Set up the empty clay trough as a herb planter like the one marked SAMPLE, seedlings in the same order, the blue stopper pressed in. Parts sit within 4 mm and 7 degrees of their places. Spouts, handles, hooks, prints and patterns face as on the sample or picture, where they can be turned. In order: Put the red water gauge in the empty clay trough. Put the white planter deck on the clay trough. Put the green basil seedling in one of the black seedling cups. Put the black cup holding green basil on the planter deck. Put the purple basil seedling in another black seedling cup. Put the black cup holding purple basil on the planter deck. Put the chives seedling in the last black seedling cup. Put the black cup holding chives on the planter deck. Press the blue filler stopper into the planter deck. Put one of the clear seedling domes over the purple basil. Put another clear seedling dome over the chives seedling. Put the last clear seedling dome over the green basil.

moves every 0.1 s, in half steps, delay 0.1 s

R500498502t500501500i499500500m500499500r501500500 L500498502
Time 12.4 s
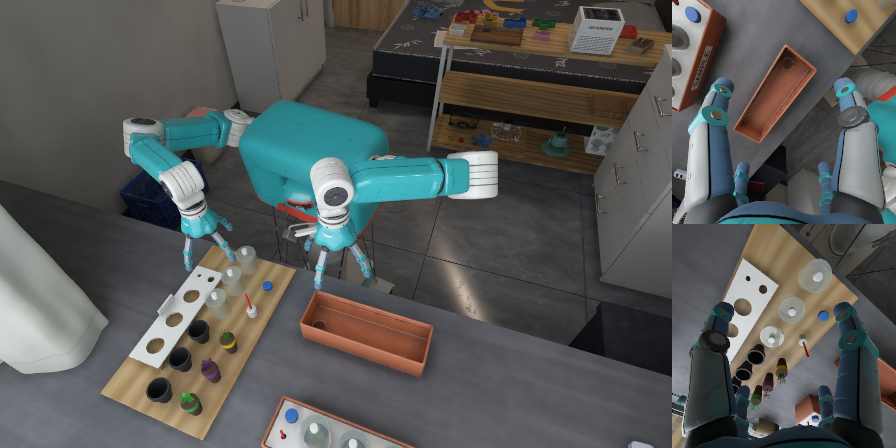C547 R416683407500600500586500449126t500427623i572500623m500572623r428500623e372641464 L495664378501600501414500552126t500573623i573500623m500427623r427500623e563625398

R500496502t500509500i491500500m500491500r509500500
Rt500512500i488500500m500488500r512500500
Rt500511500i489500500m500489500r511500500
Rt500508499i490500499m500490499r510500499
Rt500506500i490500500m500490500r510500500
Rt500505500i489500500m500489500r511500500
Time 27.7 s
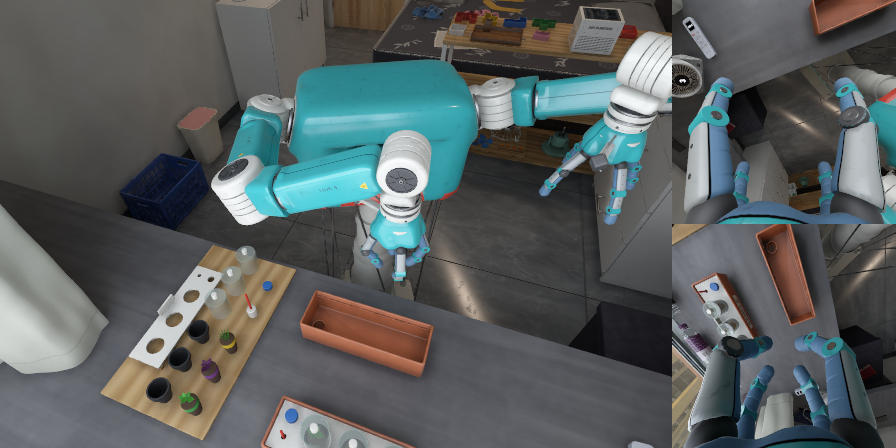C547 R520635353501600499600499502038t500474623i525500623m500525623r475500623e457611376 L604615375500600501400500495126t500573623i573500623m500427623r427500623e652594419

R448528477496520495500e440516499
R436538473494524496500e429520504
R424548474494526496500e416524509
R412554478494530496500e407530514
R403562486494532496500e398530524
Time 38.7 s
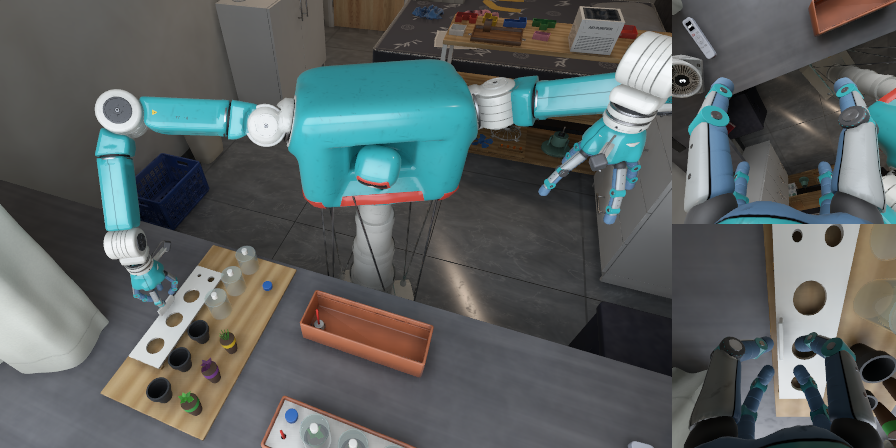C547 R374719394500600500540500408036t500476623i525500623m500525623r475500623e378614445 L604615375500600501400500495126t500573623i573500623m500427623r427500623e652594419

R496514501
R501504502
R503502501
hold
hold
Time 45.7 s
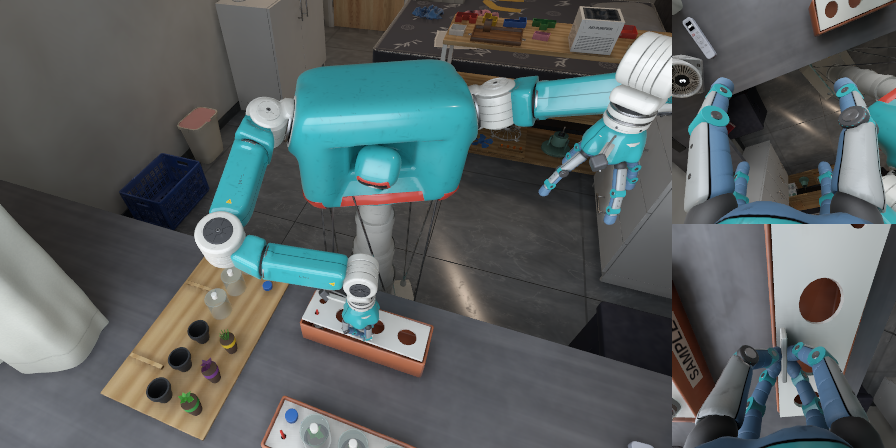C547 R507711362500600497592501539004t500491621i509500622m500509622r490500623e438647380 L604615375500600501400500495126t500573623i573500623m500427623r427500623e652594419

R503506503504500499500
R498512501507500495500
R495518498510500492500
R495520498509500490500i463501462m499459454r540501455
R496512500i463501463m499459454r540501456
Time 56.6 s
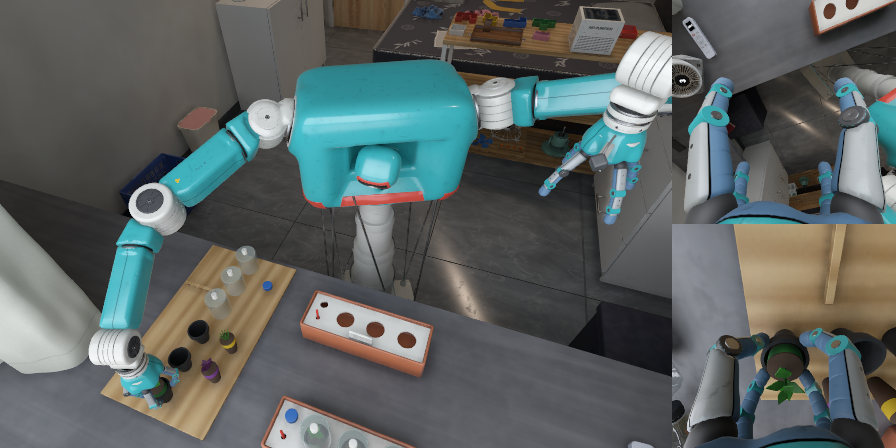C547 R389724335500600500592500539050t500470624i532500624m500533623r468500623e398646403 L604615375500600501400500495126t500573623i573500623m500427623r427500623e652594419

R505454502t500508497r510500497e485466506
R513428506500498500500m500491498
R526412512500496500500
R546414519499494498500
R565426524499494498500
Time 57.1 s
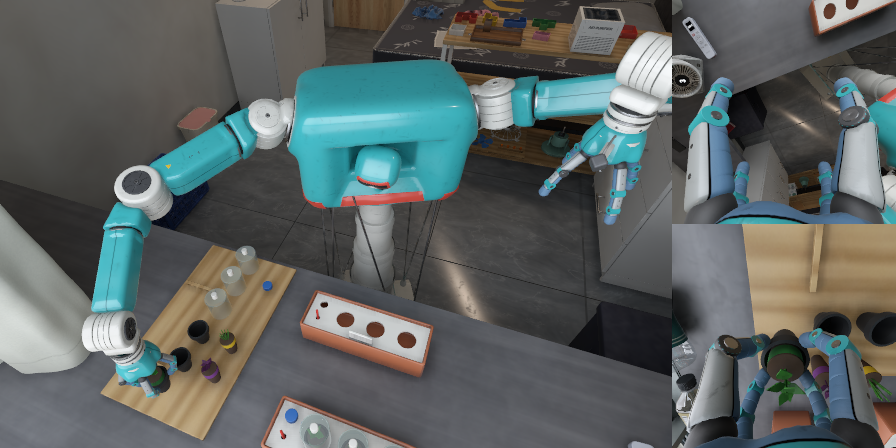C547 R395706337500600499591501542048t500471623i531500623m500533623r469500623e392634407 L604615375500600501400500495126t500573623i573500623m500427623r427500623e652594418

R580444531502494499500
R590460534502492499500
R595476536500492500500
R598488538500492500500
R598494538501492497500e505492492
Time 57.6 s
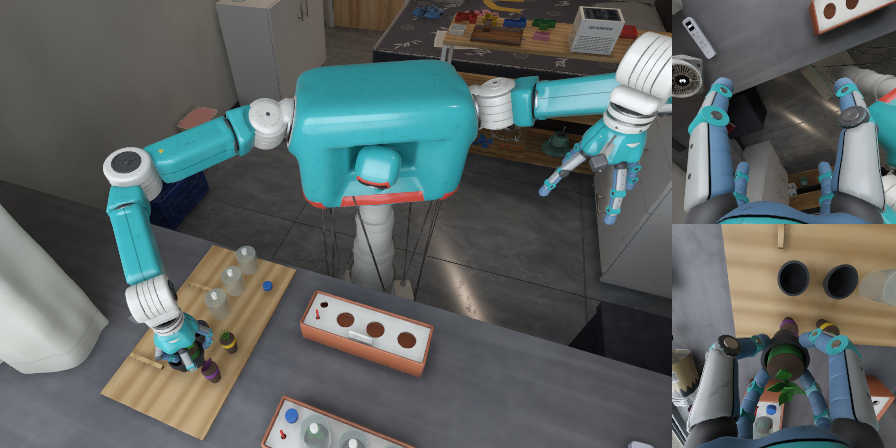C547 R419697346499600499588501548048t500471623i531500623m500533623r469500623e389628411 L604615375500600501400500495126t500573623i573500623m500427623r427500623e652594418

R600496537501492497500
R600496537500492500500
R598496538500494500500
R598496538500494500500
R598496538502492499500
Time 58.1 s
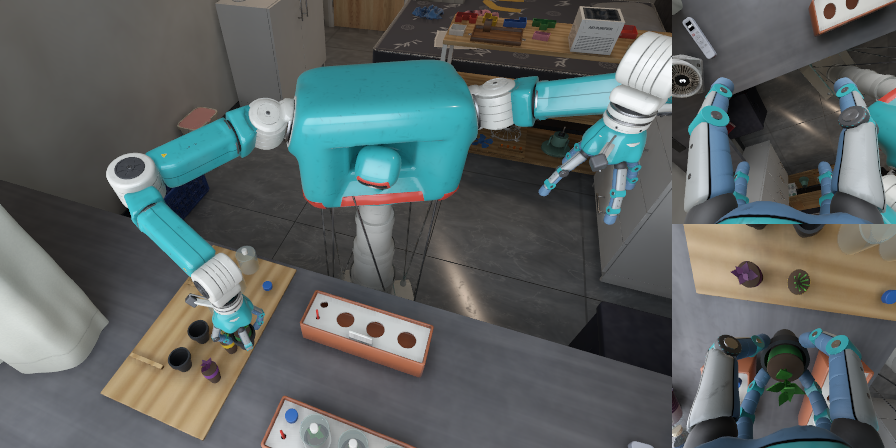C547 R446696356499600499584501553048t500471623i531500623m500533623r469500623e394629404 L604615375500600501400500495126t500573623i573500623m500427623r427500623e652594418

R598496538501492497500
R598496538499492498500
R599496539500492500500
R599496539500492500500
R598500538500494500500e565514452
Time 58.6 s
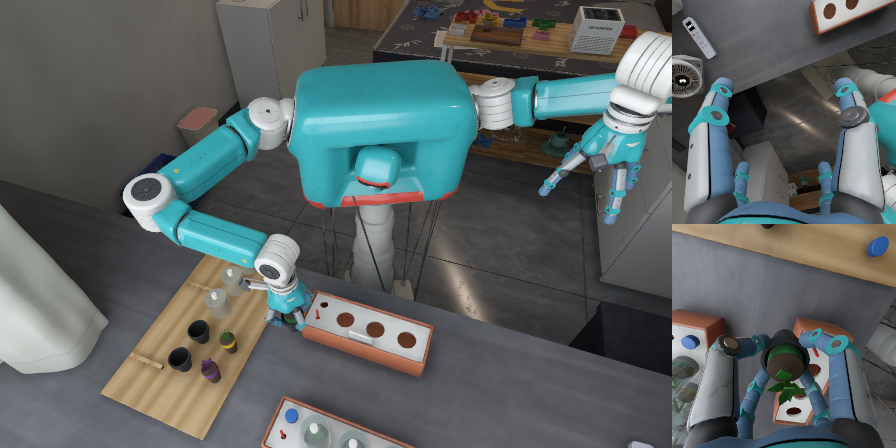C547 R473696366500600499580500560048t500471623i531500623m500533623r469500623e406635393 L604615375500600501400500495126t500573623i573500623m500427623r427500623e652594418

R596506538500494500500
R593512535500492500500
R585522532500492500500
R561530524500494500500
R534532515499496498500
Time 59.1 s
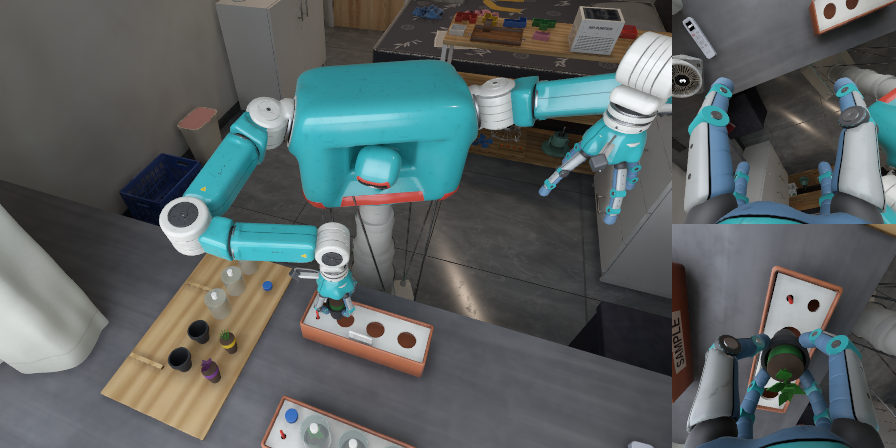C547 R496701375499600500576501565048t500471623i531500623m500533623r469500623e425641383 L604615375500600501400500495126t500573623i573500623m500427623r427500623e652594418

R514524508
R503512503
R501504502
R501502502
hold
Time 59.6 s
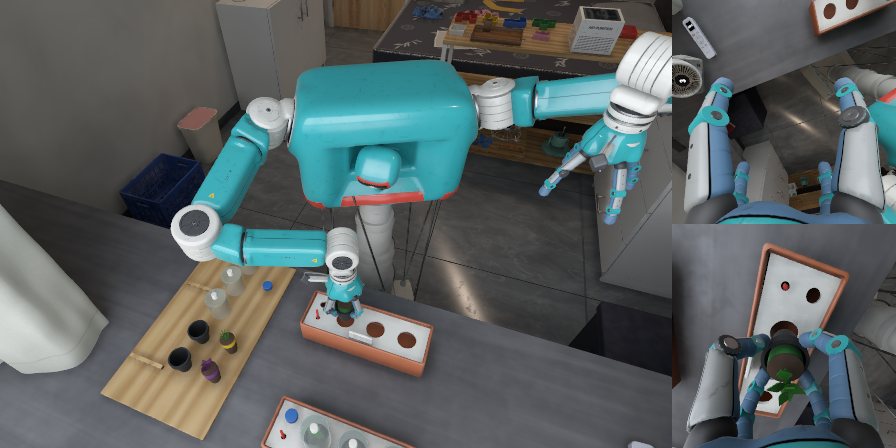C547 R498706376500600499576500565048t500471623i531500623m500533623r469500623e426644383 L604615375500600501400500495126t500573623i573500623m500427623r427500623e652594418

hold
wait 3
R498502501
R497508499
R498520501t500506499i491501498m500490497r509501498
R499528503
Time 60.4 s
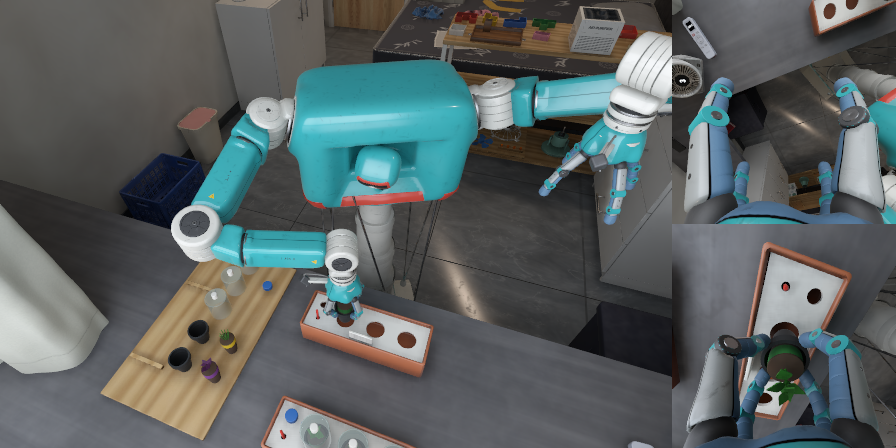C547 R498707375500600499576500565048t500471623i531500623m500533623r469500623e426645383 L604615375500600501400500495126t500573623i573500623m500427623r427500623e652594418

R499534503
R500536500
R501530502500498500500
R501520502
R499514503
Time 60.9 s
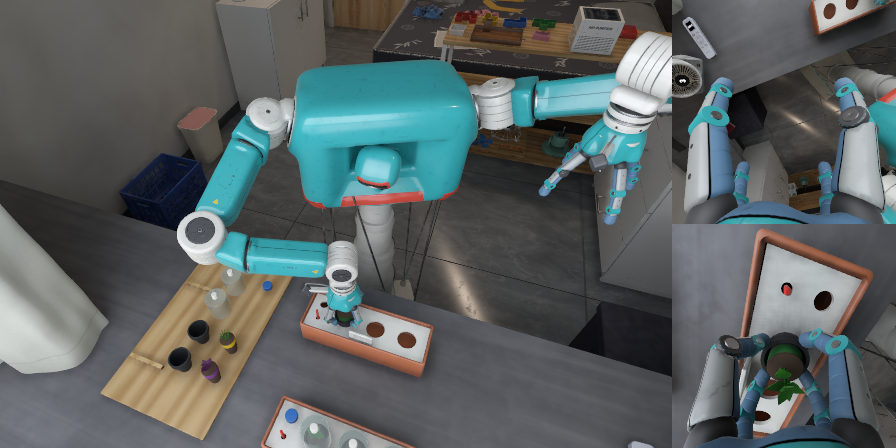C547 R498717375500600500575500566048t500471624i531500623m500532623r469500623e427650384 L604615375500600501400500495126t500573623i573500623m500427623r427500623e652594418

R498512501
R500506500
R501500502
hold
hold
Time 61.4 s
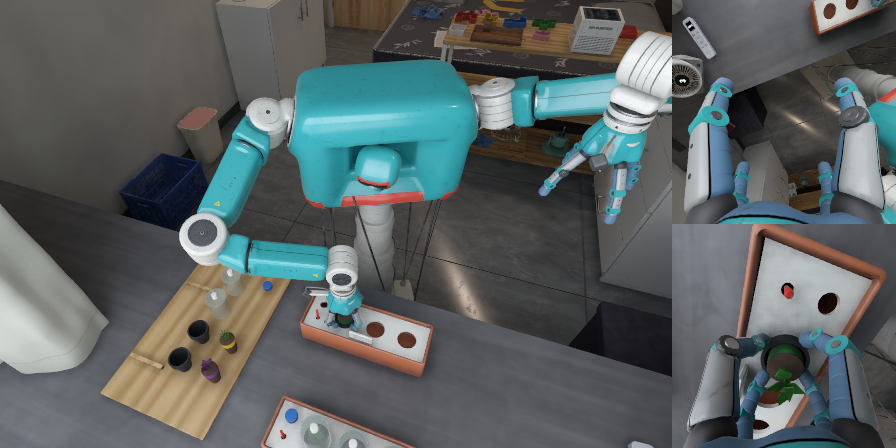C547 R498719375500600500575500566048t500471624i531500623m500532623r469500623e427651385 L604615375500600501400500495126t500573623i573500623m500427623r427500623e652594418

R501500502t500503499i495500499m500495499r504500499
R503500501t500499500i500500501m500499500r501500500
Rt500498500i502500500m500502500r498500500
Rt500497500i503500500m500503500r497500500
Rt500496500i504500499m500504500r496500500
R499494503t500493500i506500500m500506500r494500500
R499476503i507500500m500503500
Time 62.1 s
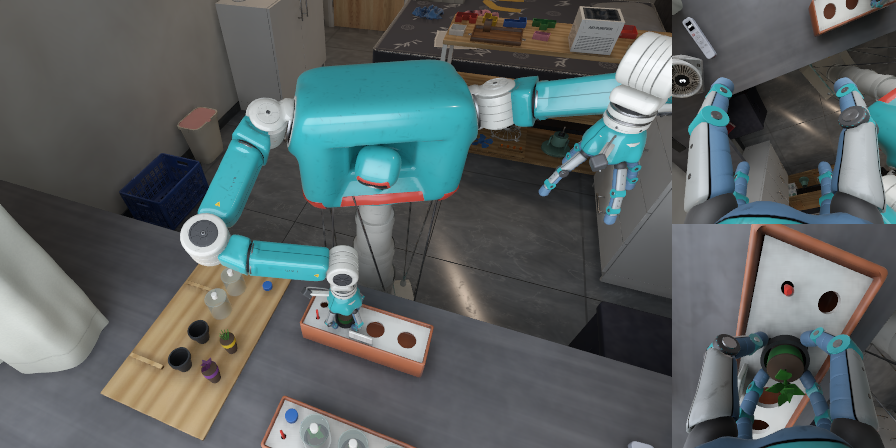C547 R498719375500600500575500566055t500467624i534500623m500536623r466500623e427651384 L604615375500600501400500495126t500573623i573500623m500427623r427500623e652594418

R500452500i503500500m500501500r497500500
R492430497t500499500m500499500
R480418493i499500500
R451432483
R421458472
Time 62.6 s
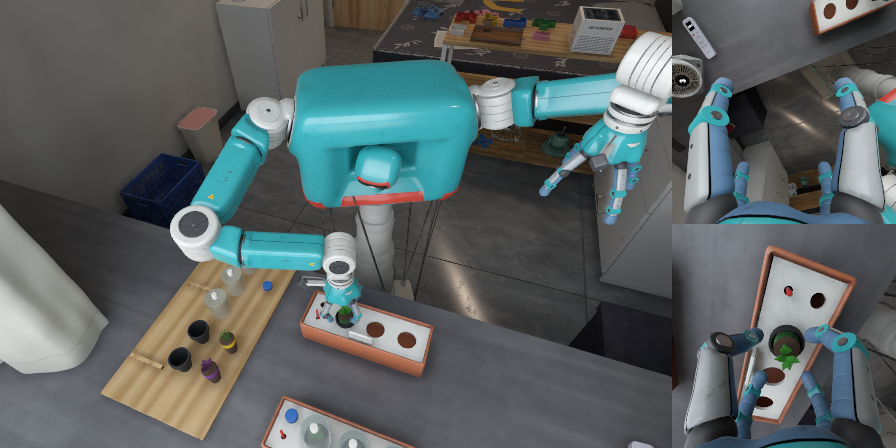C547 R495704374500600499575500566062t500462624i538500623m500538623r463500623e421641384 L604615375500600501400500495126t500573623i573500623m500427623r427500623e652594418

R406480467
R402494467
R401502465
R403506464
R403510464
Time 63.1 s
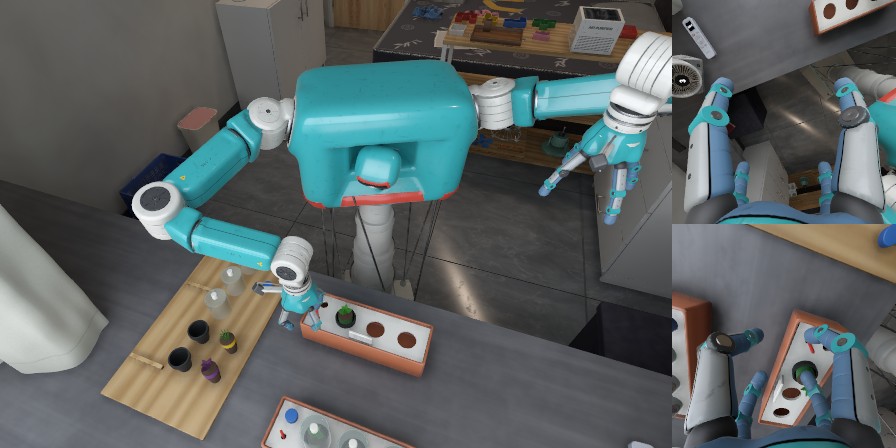C547 R469701364500600500575500566062t500462624i537500623m500537623r463500623e402635396 L604615375500600501400500495126t500573623i573500623m500427623r427500623e652594418

R402510467
R402508467
R404508466e470484533
R403508464e478484526
R404508466
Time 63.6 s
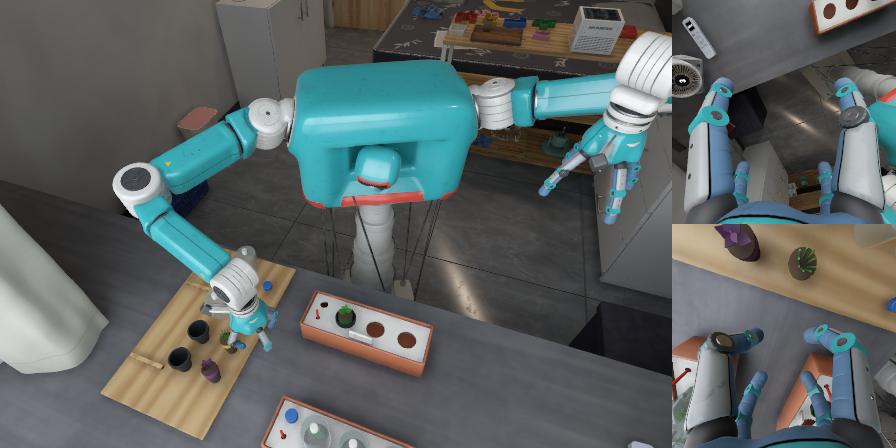C547 R442704355500600500575500566062t500462624i537500623m500537623r463500623e393631406 L604615375500600501400500495126t500573623i573500623m500427623r427500623e652594418

R404510468
R411508468
R429506476
R451506483
R476506492
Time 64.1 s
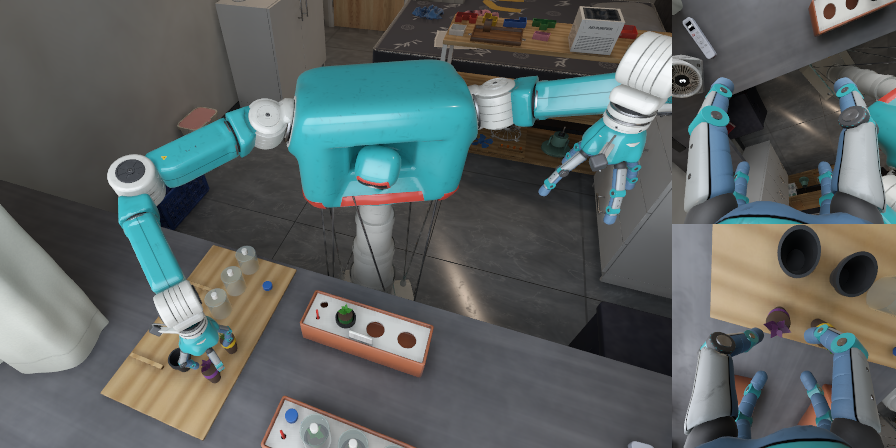C547 R419707346500600500575500566062t500462624i537500623m500537623r463500623e390632409 L604615375500600501400500495126t500573623i573500623m500427623r427500623e652594419

R493506498
R500504500
R501502502
hold
hold
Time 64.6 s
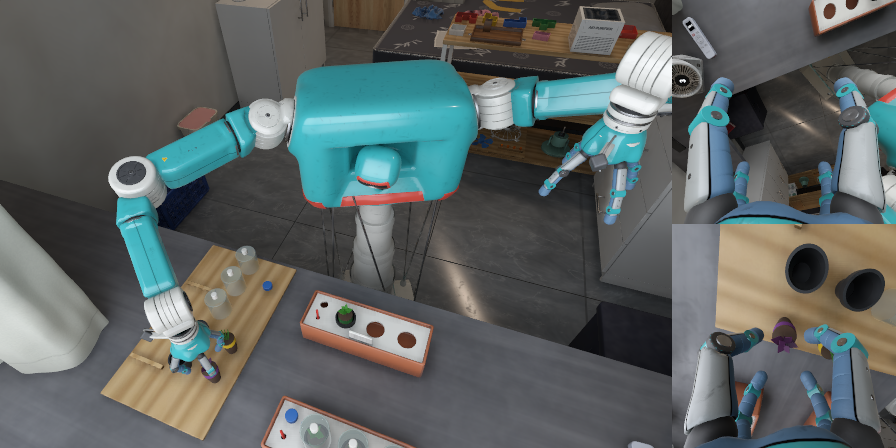C547 R417709345500600500575500566062t500462624i537500623m500537623r463500623e390633409 L604615375500600501400500495126t500573623i573500623m500427623r427500623e652594418

hold
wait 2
R498526501t500506499i495500500m500495500r505500500
R496554501
R497560503t500506500i495500500m500495500r505500500
R499550503t500505500i495500500m500495500r505500500
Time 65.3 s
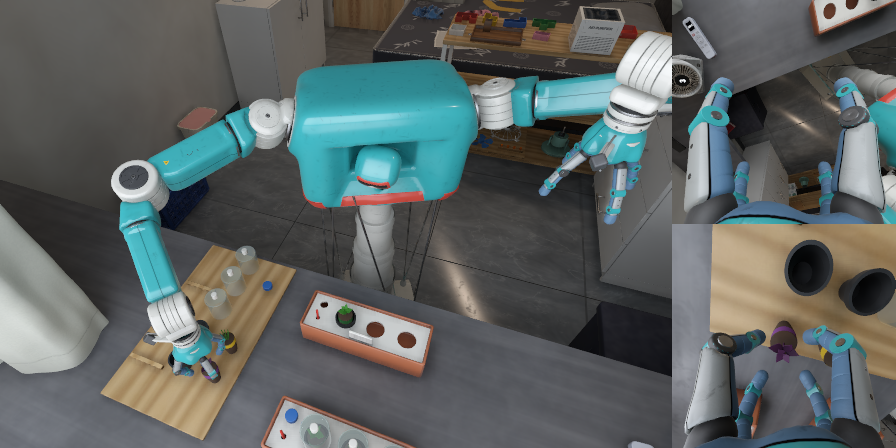C547 R417716345500600500575500566054t500467623i534500623m500534623r466500623e392638408 L604615375500600501400500495126t500573623i573500623m500427623r427500623e652594418

R501528502t500505500i495500500m500495500r505500500
R499508503t500505500i495500500m500495500r505500500
R501498502t500505500i495500500m500495500r505500500
Rt500505500i495500500m500495500r505500500
Rt500505500i495500500m500495500r505500500
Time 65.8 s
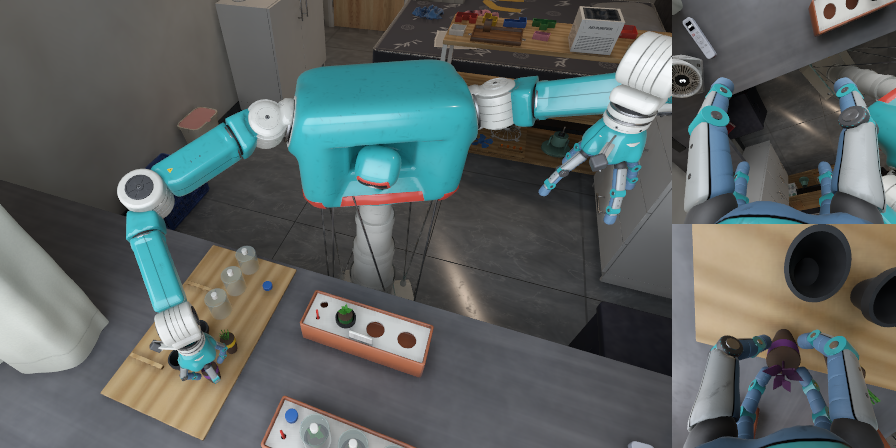C547 R417722346500600500575500566040t500474623i527500623m500527623r473500623e392640408 L604615375500600501400500495126t500573623i573500623m500427623r427500623e652594418

Rt500505500i495500500m500495500r505500500
Rt500505500i495500500m500495500r505500500
R500494500t500500499i495500500m500500499r501500500
R498476501t500502499i497500499m500497499r503500499
R494452502t500505498i494500497m500494497r507500497
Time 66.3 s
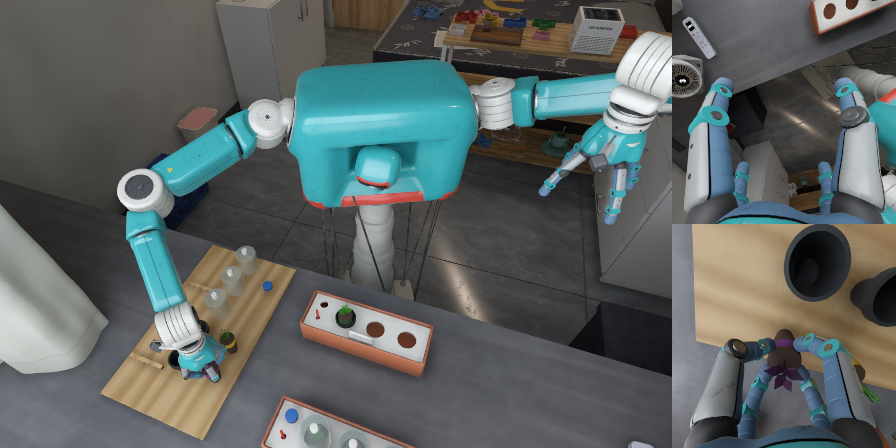C547 R417721346500600500575500566034t500478623i523500624m500525623r476500624e392639408 L604615375500600501400500495126t500573623i573500623m500427623r427500623e652594418

R480428510i495500497
R461418517m500494498r506500498e475446529
R435440527
R419470533t500504499
R426490530
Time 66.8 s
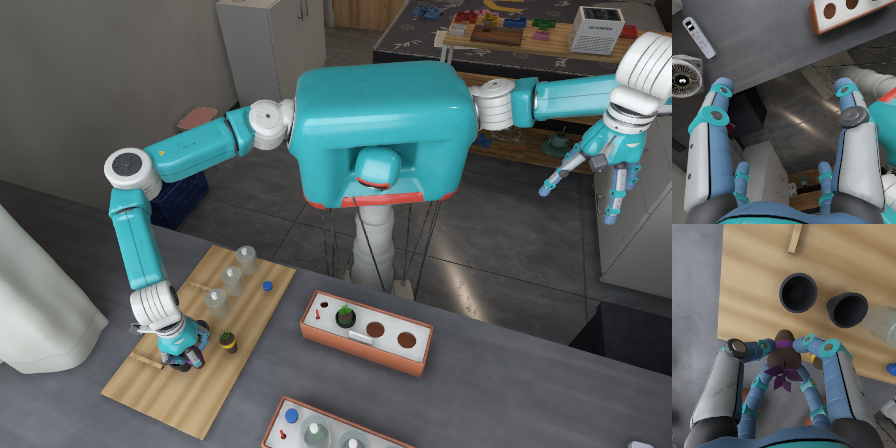C547 R406706350500600500575500566031t500479623i522500623m500523623r477500623e385628417 L604615375500600501400500495126t500573623i573500623m500427623r427500623e651595418

R445498523
R471502513
R491506505
R498504501
R500502500
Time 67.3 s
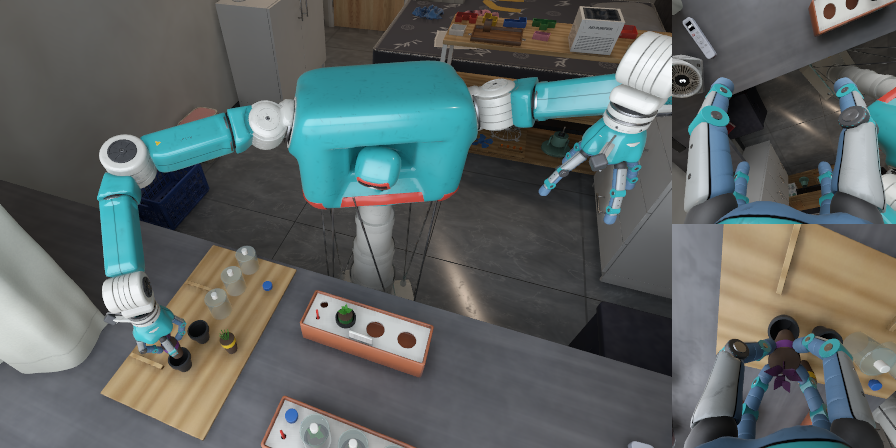C547 R396706354500600500575500566030t500479623i522500623m500523623r477500623e383627421 L604615375500600501400500495126t500573623i573500623m500427623r427500623e651595418

R501500502
hold
hold
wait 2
R497502499
R496508500
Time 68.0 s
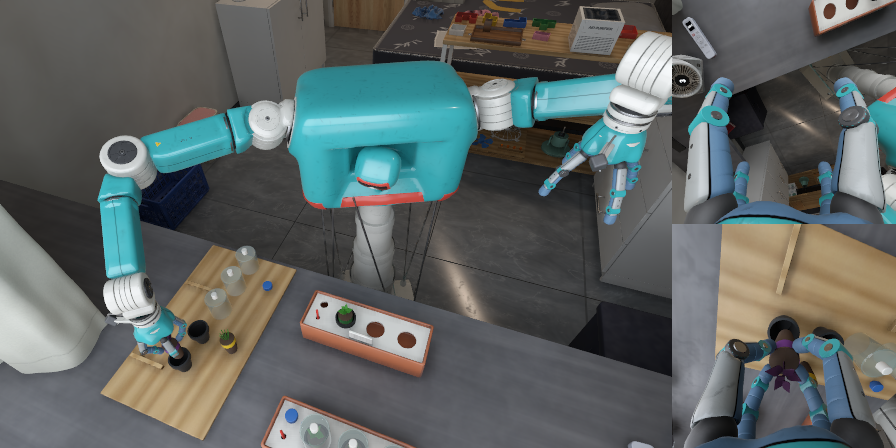C547 R396707354500600500575500566030t500480623i522500623m500523623r477500623e384628420 L604615375500600501400500495126t500573623i573500623m500427623r427500623e651595418

R498520501
R500532500
R500540500
R501538502
R501532502
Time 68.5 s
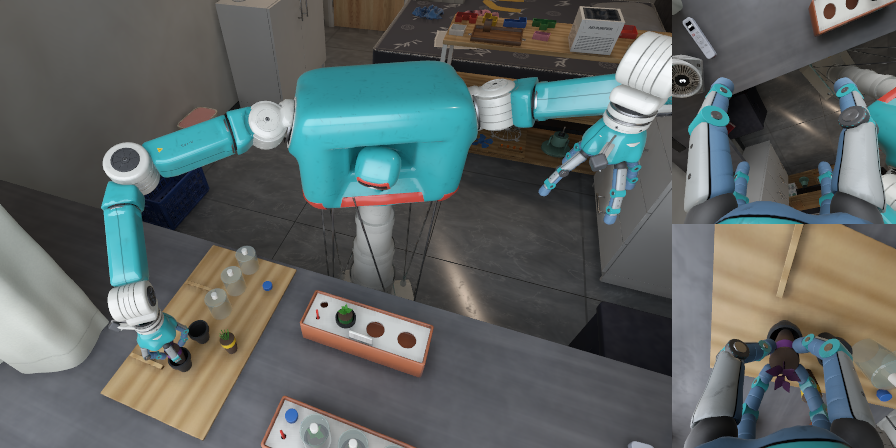C547 R396715353500600500575500566030t500480623i522500623m500523623r477500623e385633419 L604615375500600501400500495126t500573623i573500623m500427623r427500623e651595418

R498522501
R501516502t500503498i496500499m499496499r506500498
R499514503
R499508503
hold
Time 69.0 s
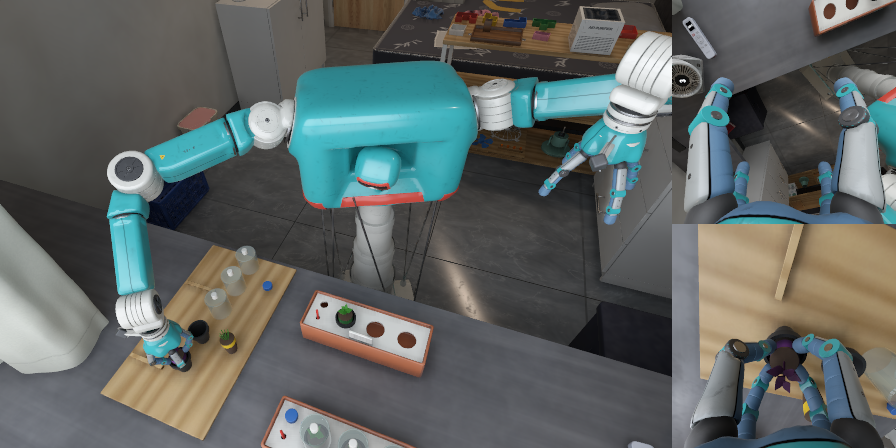C547 R395721353500600500575500566030t500480623i522500623m500523623r478500623e385635418 L604615375500600501400500495126t500573623i573500623m500427623r427500623e651595418

hold
Rt500502500i498500500m500498500r503500499
R500500500t500501500i501500500m500499500r500500501
Rt500498500i502500500m500502500r498500500
Rt500497500i503500500m500503500r497500500
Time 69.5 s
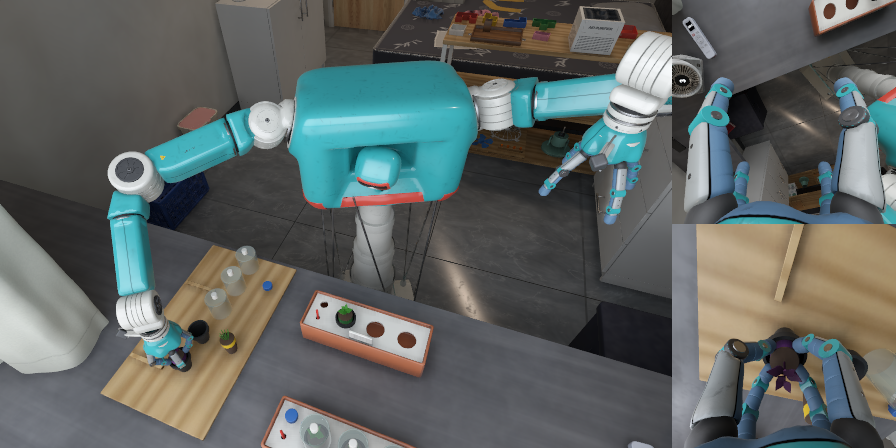C547 R395721353500600500575500566031t500479623i523500623m500523623r477500624e385636418 L604615375500600501400500495126t500573623i573500623m500427623r427500623e651595418

R501500502t500496500i504500500m500504500r496500500
Rt500491500i509500500m500508500r491500500
Rt500485500i518500500m500517500r482500500
Ri519500500m500519500r480500500
Ri510500500m500518499r482500499
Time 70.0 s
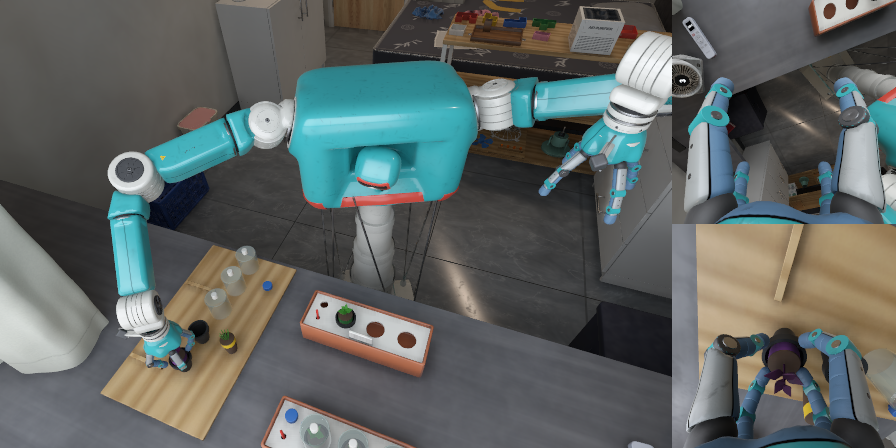C547 R396722353500600500575500566058t500465623i537500623m500537623r464500623e385636418 L604615375500600501400500495126t500573623i573500623m500427623r427500623e651595418

Ri502500500m500505500r495500500
R501498502t500504500i495500500m500496500r504500500
R503506501m500495500r505500500
R503512503i495500500m500495500r505500500
R501508502t500505500i495500500m500495500r505500500
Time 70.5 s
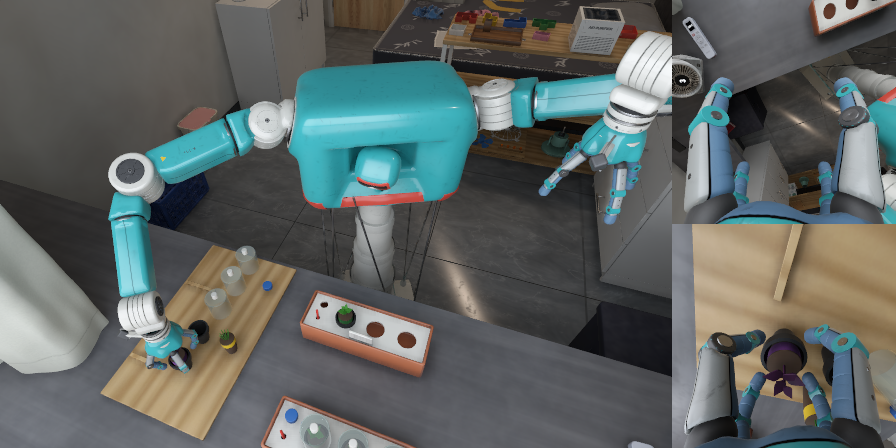C547 R396723354500600500575500566060t500466623i536500623m500540623r461500623e386637417 L604615375500600501400500495126t500573623i573500623m500427623r427500623e651595418

Rt500505500i495500500
Ri496500500m500496500r504500500
Rt500505500i496500500m500496500r504500500
Rt500505500i496500500m500496500r504500500
R501494502t500502500i496500500m500496500r504500500
R503474501t500499500i496500500m500501500r504500500
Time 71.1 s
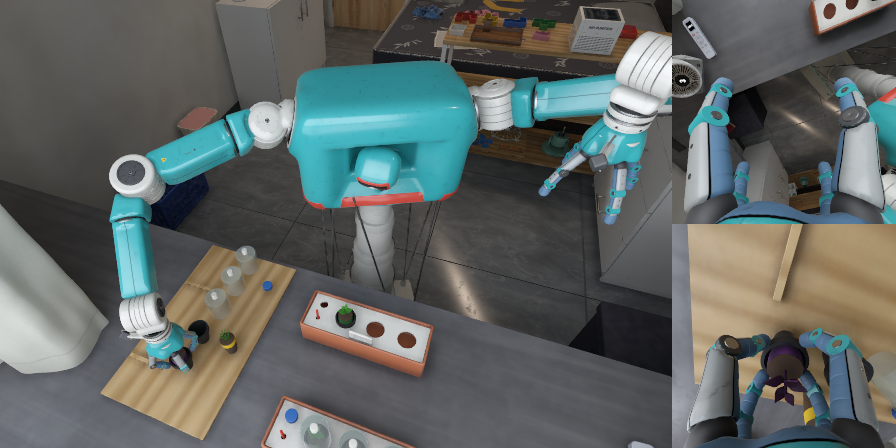C547 R396724353500600500575500566049t500472623i530500623m500535623r467500623e386637417 L604615375500600501400500495126t500573623i573500623m500427623r427500623e651595418

R505450502t500503499i496500499m500496499
R518424502t500508498i492500498m500491498r508500498e493454509
R535408502i492500497
R559410503500502500500t500506498
R579428506r508500498
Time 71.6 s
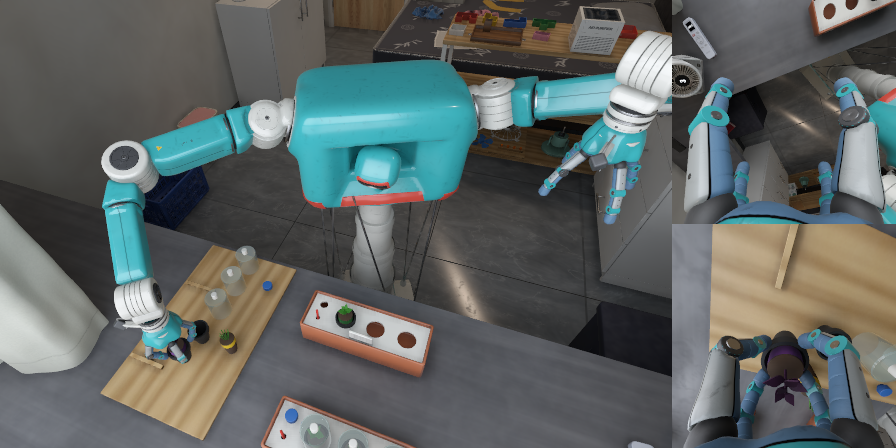C547 R402707354500600499575500566047t500473623i529500623m500534623r468500623e384626420 L604615375500600501400500495126t500573623i573500623m500427623r427500623e652594418

R596448504
R605468507
R612484507
R612494507
R612498507e534516449
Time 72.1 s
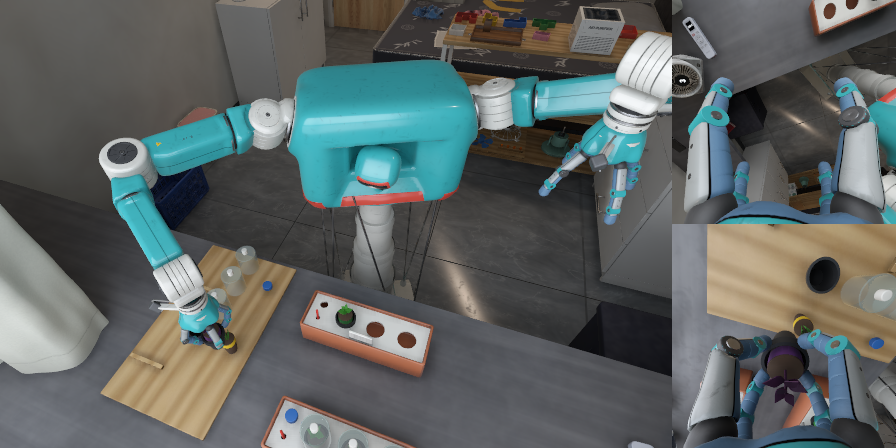C547 R429697355500600499576501565047t500473623i529500623m500534623r468500623e389627411 L604615375500600501400500495126t500573623i573500623m500427623r427500623e652594418

R612498507
R612498507
R611498509
R610498507
R612498507
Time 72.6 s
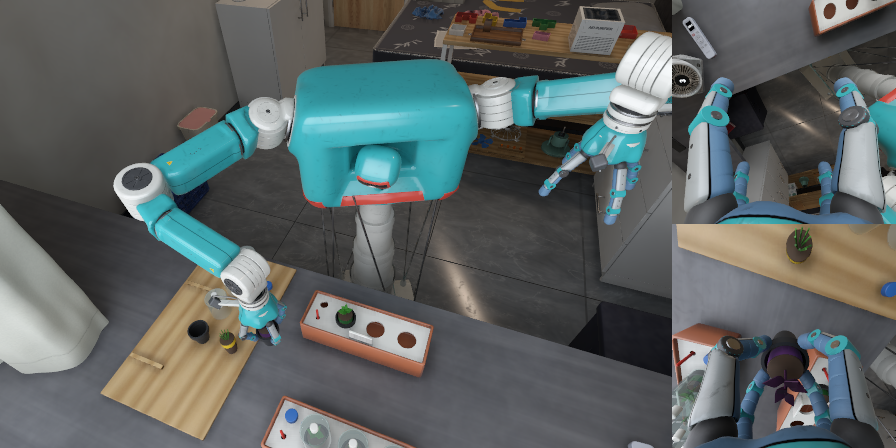C547 R460697357500600499576501565047t500473623i529500623m500534623r468500623e402633396 L604615375500600501400500495126t500573623i573500623m500427623r427500623e652594419

R612498507
R612498507e579514448
R612498507e586508450
R611496509
R611498509
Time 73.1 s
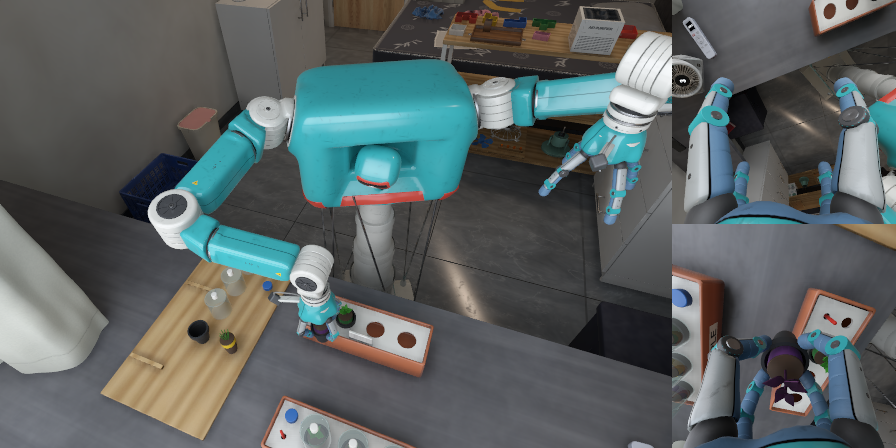C547 R490698359500600500576500565047t500473623i529500623m500534623r468500623e425637382 L604616375500600501400500495126t500573623i573500623m500427623r427500623e651595418

R612498507
R610500507
R610502507
R608508508
R602514508
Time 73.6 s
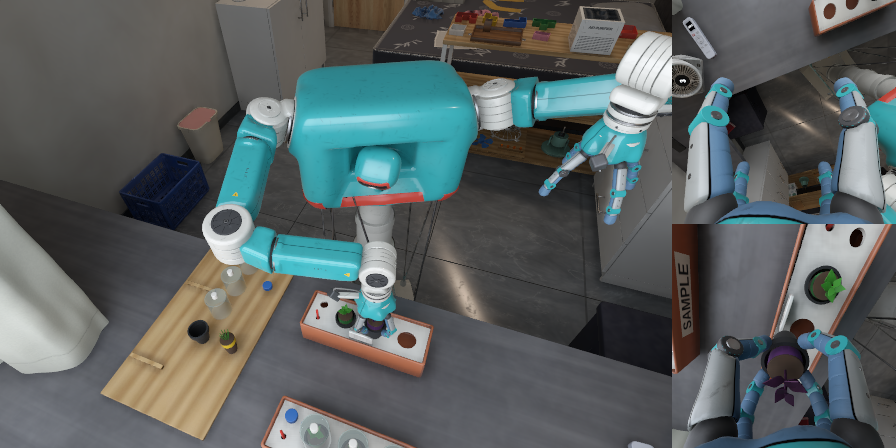C547 R521698360500600500576500565047t500473623i529500623m500534623r468500623e453640376 L604615375500600501400500495126t500573623i573500623m500427623r427500623e651595418

R575522506
R546528504
R520522503
R505512502
R498504501
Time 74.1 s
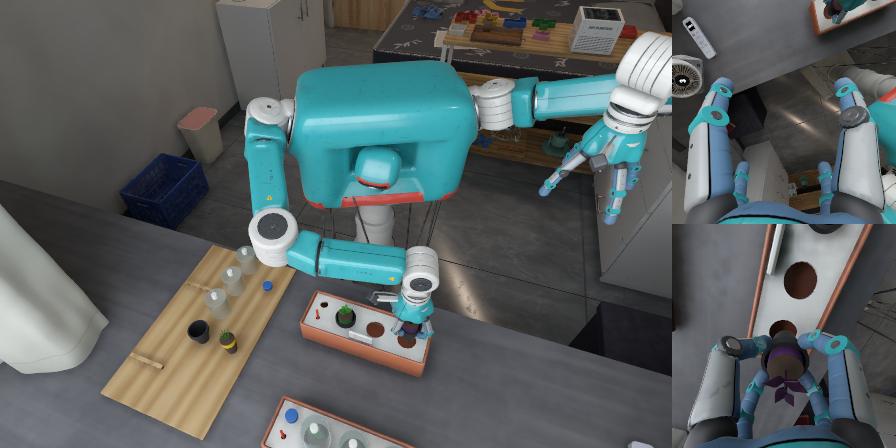C547 R535705361500600500576500565047t500473623i529500623m500534623r468500623e465644378 L604615375500600501400500495126t500573623i573500623m500427623r427500623e651595418

R498502501i493501498r508501497
Ri493501498r508501497
Ri493501498r508501498
hold
Ri493501498r508501498
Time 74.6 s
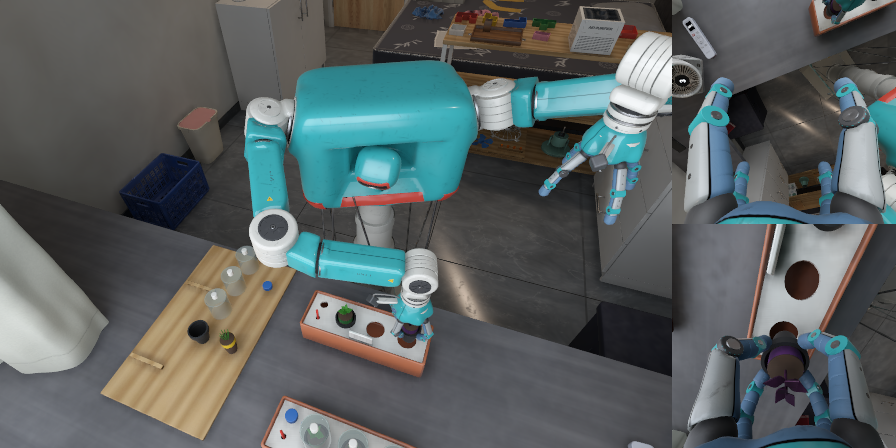C547 R535706361500600500576500565047t500473623i529500623m500534623r468500623e465644378 L604615375500600501400500495126t500573623i573500623m500427623r427500623e651595418

Ri493501498r508501498
Ri493501498r508501498
Ri493501498r508501498
Ri493501498r508501498
Ri493501498r508501498
R499502503i493501498m500491498r508501498
R496508501i493502498r508502498
R496518501i493502498r508502498
R498528501i493502498r508502498
R501534502i493502498r508502498
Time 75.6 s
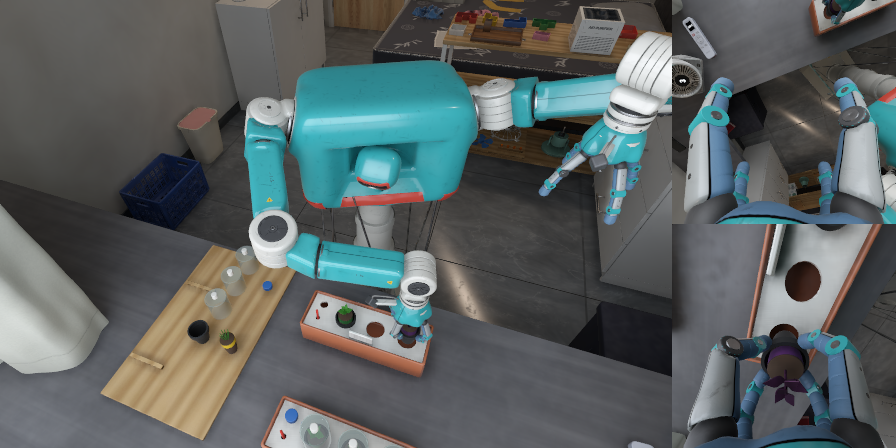C547 R535709361500600500576500565047t500473623i529500623m500534623r468500623e465647378 L604615375500600501400500495126t500573623i573500623m500427623r427500623e651595418

R501534502i493502498r508502498
R499528503i493502498r508502498
R499520503i493502498r508502498
R501514502i493502498r508502498e505502502
R501512502i493502498r508502498
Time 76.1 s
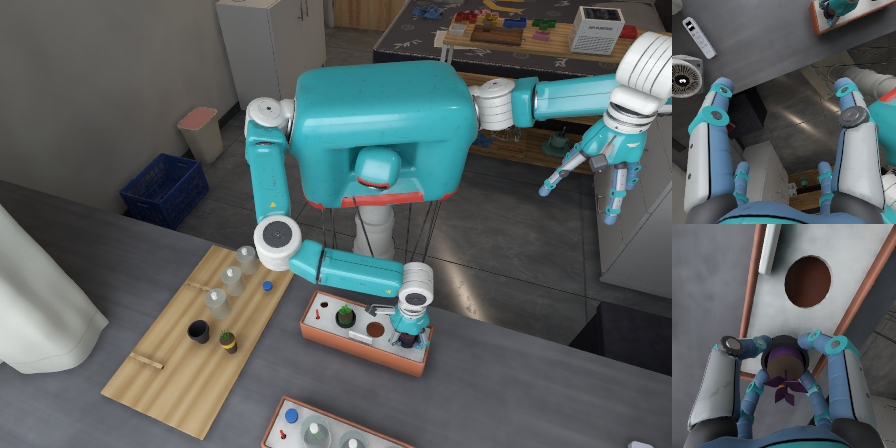C547 R535717361500600500576500565047t500473623i529500623m500534623r468500623e466650380 L604615375500600501400500495126t500573623i573500623m500427623r427500623e651594418

Ri493502498r508502498
Ri493502498r508502498
Ri493502498r508502498
Ri493502499r508502498
R500498500t500504499i495501499m500493499r506501499
Rt500501500i498500500m500498500r502500500
R501500502t500499500i501500500m500501500r499500500
Rt500498500i502500500m500502500r498500500
Rt500497500i503500500m500503500r497500500
